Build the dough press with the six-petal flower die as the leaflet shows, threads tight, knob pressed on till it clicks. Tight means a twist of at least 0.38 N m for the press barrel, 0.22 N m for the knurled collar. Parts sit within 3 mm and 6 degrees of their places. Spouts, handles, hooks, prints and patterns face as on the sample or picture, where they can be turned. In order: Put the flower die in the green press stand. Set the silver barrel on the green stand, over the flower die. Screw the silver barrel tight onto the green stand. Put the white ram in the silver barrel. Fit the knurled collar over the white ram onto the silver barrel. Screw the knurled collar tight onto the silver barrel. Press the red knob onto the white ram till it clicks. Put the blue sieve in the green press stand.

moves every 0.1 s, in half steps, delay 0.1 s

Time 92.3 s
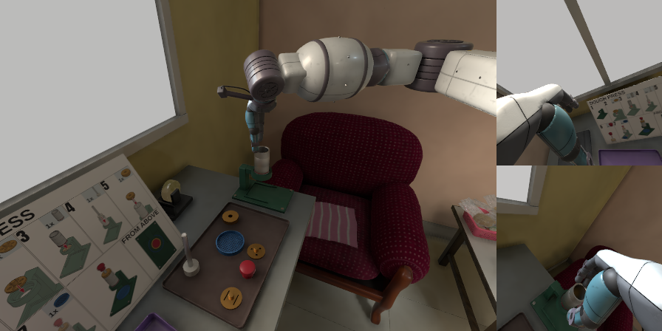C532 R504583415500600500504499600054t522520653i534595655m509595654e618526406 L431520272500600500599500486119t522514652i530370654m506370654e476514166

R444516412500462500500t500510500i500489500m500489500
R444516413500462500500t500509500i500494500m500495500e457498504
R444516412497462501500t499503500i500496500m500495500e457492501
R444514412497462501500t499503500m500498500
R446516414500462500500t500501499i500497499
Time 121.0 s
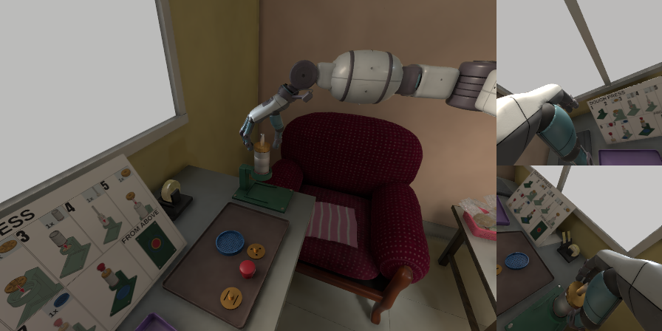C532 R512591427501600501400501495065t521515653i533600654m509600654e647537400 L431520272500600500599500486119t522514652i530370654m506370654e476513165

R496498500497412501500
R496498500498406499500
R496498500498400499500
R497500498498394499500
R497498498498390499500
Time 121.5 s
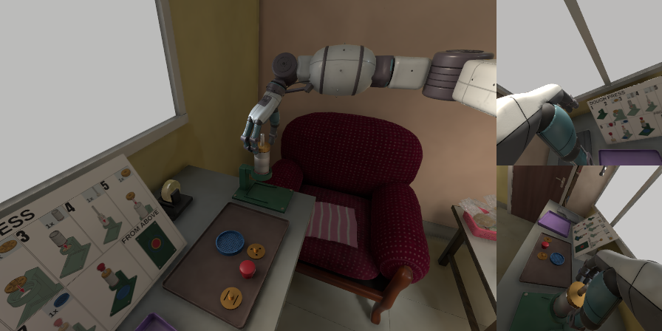C532 R512591427500600501431500427065t521515653i533600654m509600654e629530405 L431520273500600500599500486119t522514652i530370654m506370654e476513165

R497498498499390497500e373456510
R497498498499392497500
R497496498501396498500t501503500i500498500m500498500
R498500496500416496500t501506500i500495500m500495500e419476494
R498500499500442496500t500510500i500491500m500492500
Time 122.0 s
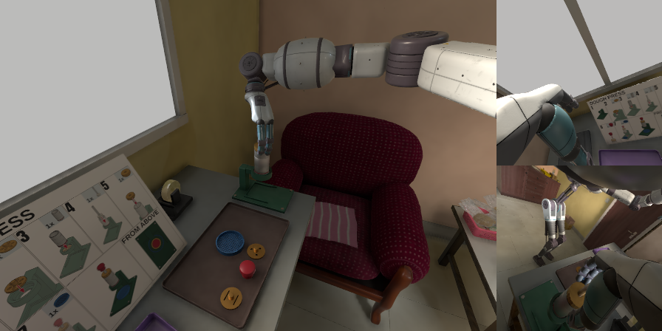C532 R512591427498600500517500402064t521515653i533600654m509600654e602521406 L431520272500600500599500486119t522514652i530370654m506370654e476513165

R500498500499472497500t500511500i500490500m500490500
R500498500501492498500t500511500i500489500m500489500
R500498500501502498500t500502500i500499500m500499500
R500500500501508498500t501510498i500496499m500497498
R500500500500522500500t502520496i499492498m500493497
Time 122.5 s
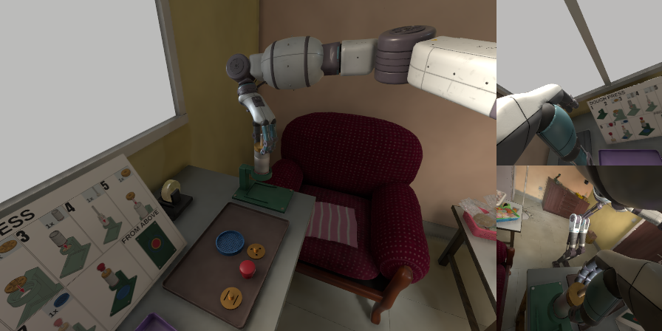C532 R512591426500600500542500409048t521523654i534592655m509591655e595519406 L431520272500600500599500486119t522514652i530370654m506370654e476513165

R500500500500540500500t502523495i499490498m500491497
R500498500500566500500t502525495i499487498m500488497
R503498499500588500500
R503498499499602502500
R502498501499606502500t502524494
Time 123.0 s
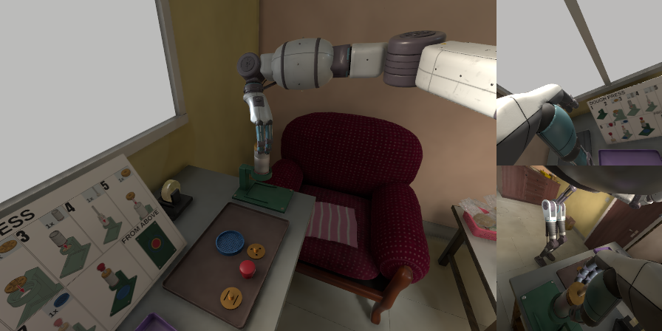C532 R512591426501600501500501400046t521525653i534591655m509591654e605522407 L431520273500600500599500486119t522514652i530370654m506370654e476513165

R502498501499608502500
R502498501499608502500e622546483
R503498499501604503500
R501498498501598503500e603546475
R500498500501590503500
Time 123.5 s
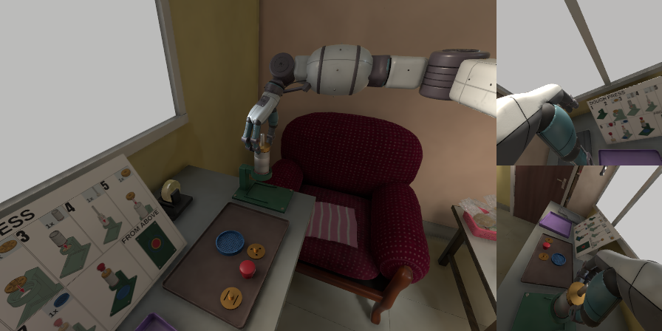C532 R512591426502600500421501439045t521525653i535591655m509591654e632532404 L431520272500600500599500486119t522514652i530370654m506370654e476513165

R500498500501584503500
R502498501502580501500e554514482
R500498500502578501500
R500498500502576501500
R500498500502576501500e515498495
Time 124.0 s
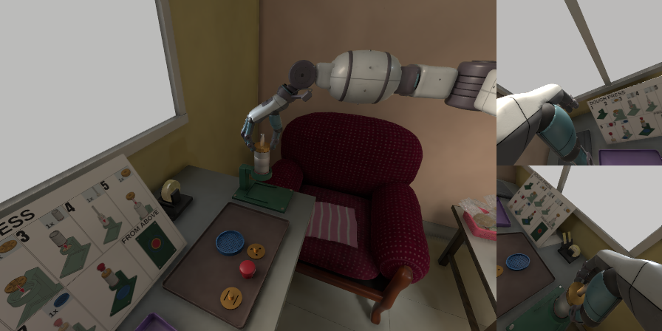C532 R512591426501600499400501508045t522524653i535591655m509590654e648537400 L431520272500600500599500486119t522514652i530370654m506370654e477512165

R500498500502578501500
R499498502501580498500t503525495i497487497
R499498502501582498500e467492510
R499498502501588498500
R499500502500594500500
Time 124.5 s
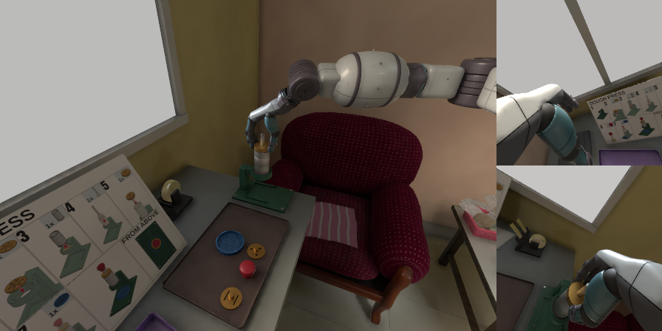C532 R512591426500600499427501569046t522524653i534590655m509590654e647535400 L431520272500600500599500486119t522514652i530370654m506370654e476513165

R498500499501600498500
R497500501499604497500
R497500501499606497500
R497500501499598497500
R497498501500576496500
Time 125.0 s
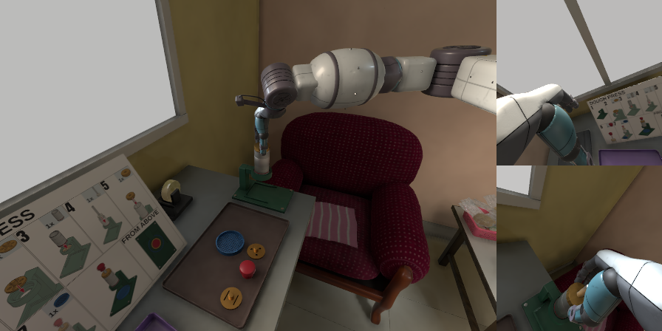C532 R512591426498600499505501600046t522523654i533590654m509589654e627528405 L431520272500600500599500486119t522514652i530370654m506370654e477512165

R499498502500550496500
R500498500499526497500
hold
hold
hold
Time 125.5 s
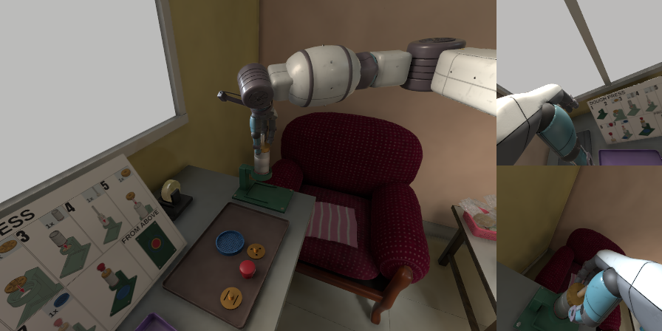C532 R512591426499600500544500590046t521523654i533590654m509589654e615525407 L431520272500600500599500486119t522514652i530370654m506370654e477512165

hold
R499498502499498497500t502514498i499494499m500495499
R499498502498496499500t500501500i500499500m500499500
R499500502498494499500t500499500i500501500m500501500
R500500500500494500500
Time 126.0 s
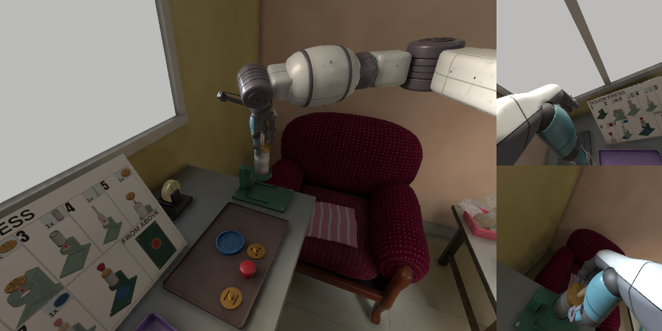C532 R512591426500600500542500591048t521522654i533590655m509590655e615525407 L431520272500600500599500486119t522514652i530370654m506370654e477512165

R500500500500494500500t500500499i500501500m500501500
R500500500500492500500i500501500m500501500
R500500500498478499500t500497500i500505500m500505500
R500500500500460500500t500494500i500508500m500510500
R503500499500434500500t500494500i500508500m500510500e572522491
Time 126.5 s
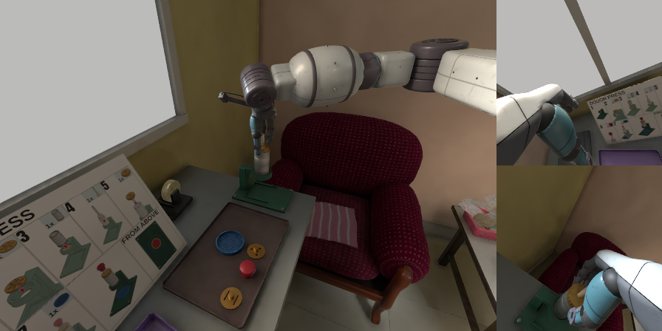C532 R511591426501600500531500595054t521519653i533594655m509594655e617525406 L431520272500600500599500486119t522514652i530370654m506370654e477512165

R503500499499412502500t500497500m500505500
R504500500499398502500e608540479
R502498501501394503500
R502500501501398503500e594534475
R502500501499404502500
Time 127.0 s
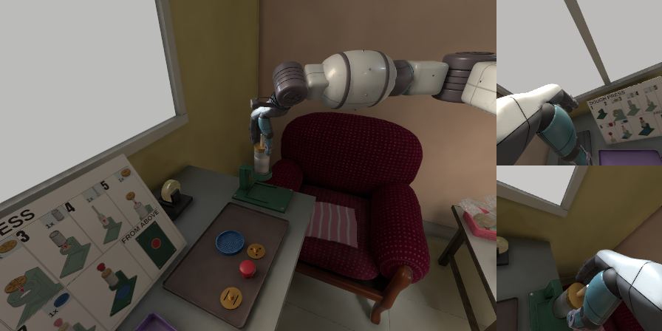C532 R512591426501600500454500589065t521515653i533600655m509601655e638532403 L431520272500600500599500486119t522514652i530370654m506370654e476513165

R500500500498410503500e557518482
R500500500498414503500
R499500502498420503500
R499498502498422503500
R500500500499424502500
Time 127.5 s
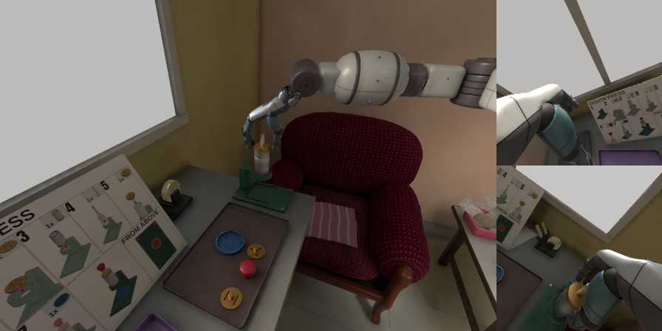C532 R512591426501600501406501534065t521515653i533600655m509601655e649535400 L431520272500600500599500486119t522514652i530370654m506370654e476513165

R499498502499426502500
R497498501497424501500
R498500499497422501500
R497500498497418501500
R498500499498412499500
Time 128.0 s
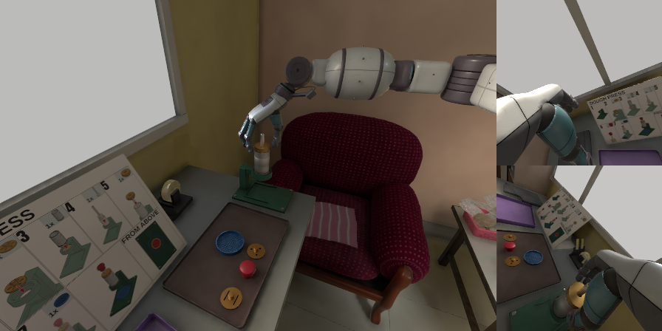C532 R512591426500600501405500469065t521515653i533600655m509601655e644533402 L431520272500600500599500486119t522514652i530370654m506370654e476513165

R498500499498404499500
R498500499498398499500
R496500500498394499500
R497500498499392497500e377466512
R497500498499392497500
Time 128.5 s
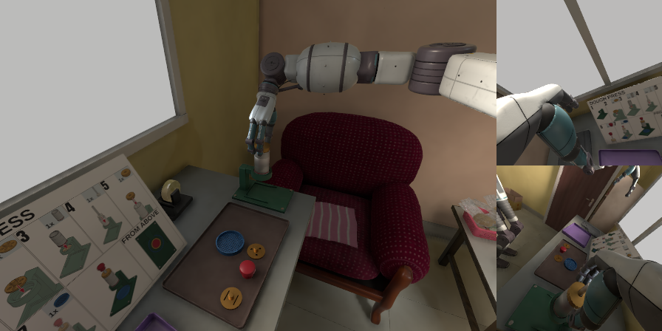C532 R512591427499600500460500408065t521515653i533600655m509601655e622528406 L431520273500600500599500486119t522514652i530370654m506370654e476513165

R497498498501394498500e386466501
R498500496502404497500t500504500i500498500m500497500
R498496499502424497500t500508500i500494500m500494500
R500498500500450496500t500510500i500491500m500491500
Rt500511500i500489500m500490500
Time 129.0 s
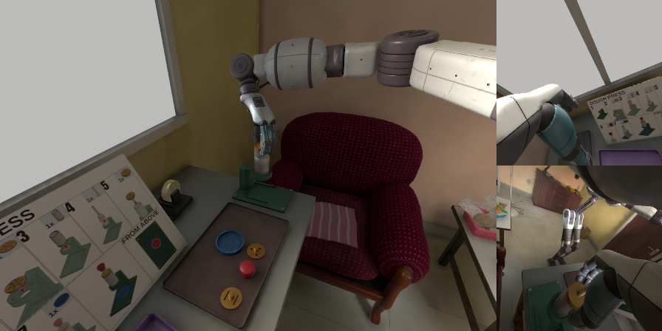C532 R511591426499600500537500407056t521520653i533597655m509597655e598521406 L431520272500600500599500486119t522514652i530370654m506370654e476513165

Rt500506500i500489500m500489500
R501500498501504498500t500500499i500500499m500500499
R500500500500510500500t501510498i500497499m500497498
R499500502500524500500t502520496i499493498m500494497
R500500500500544500500t503524495i499490498m500491497
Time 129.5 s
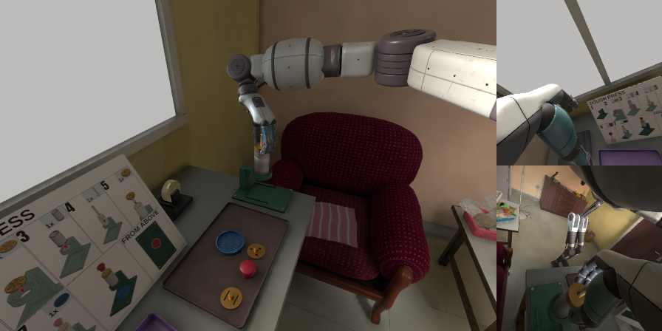C532 R511591426500600500535500406047t521524653i534592654m509591654e597521406 L431520272500600500599500486119t522514652i530370654m506370654e476513165

R501500498500572500500
R503500499499594502500t502523495i499488498m500489497
R503498499499604502500
R503498499499606502500
R502498501499608502500
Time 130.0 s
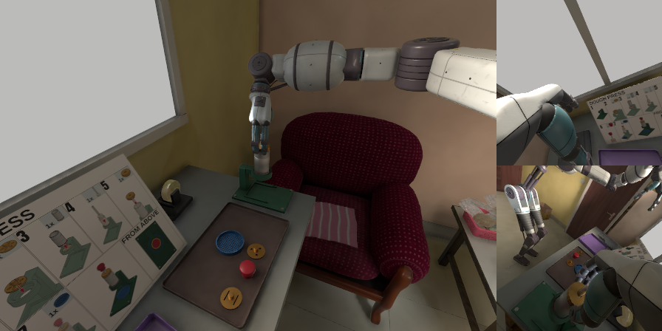C532 R512592426501600501469501405046t521524653i534591654m509591654e611525407 L431520273500600500599500486119t522514652i530370654m506370654e476513165

R502498501499606502500e619538483 Le500502500
R503498499501602503500
R501500498500598504500
R501498498500592504500
R500498500501582503500e564512481
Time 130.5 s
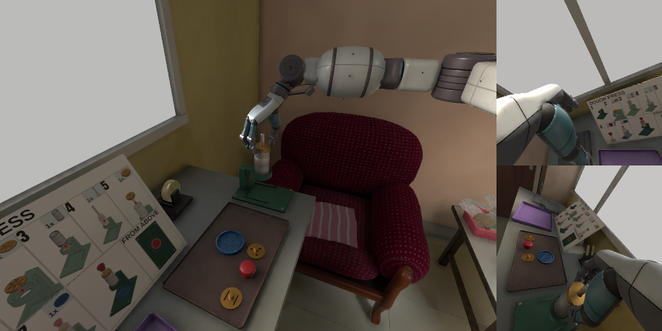C532 R512592426501600500407501463045t521525653i535591654m509591654e638532403 L431520273500600500599500486119t522514652i530370654m506370654e476513165

R500498500502578501500
R500498500502576501500
R500498500502574501500e524500492 Le500502500
R500500500502574501500
R500500500502574501500t504523495i498488498
